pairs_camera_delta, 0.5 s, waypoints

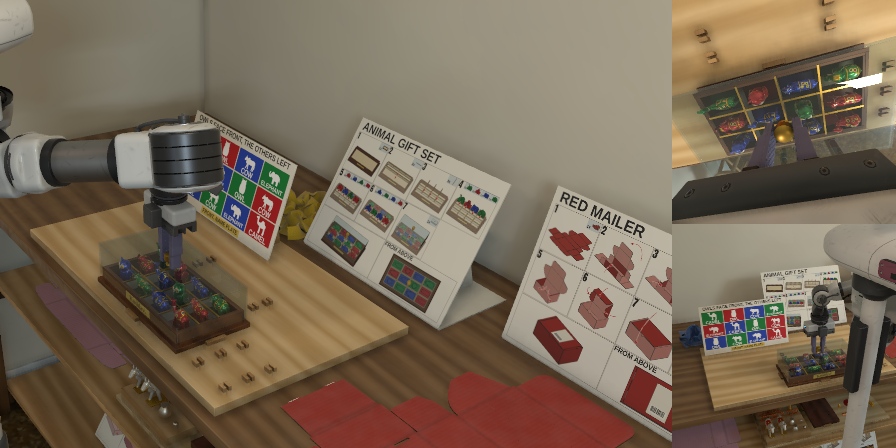R -303 62 1636, -7 89 44, 62 39 -69, 24. Base. Camera 913, 5 -89 -44

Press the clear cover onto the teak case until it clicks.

position x=+0 y=+5 z=+3 grip=-24 | base forward=+0 left=+0 turn_left=+0.0
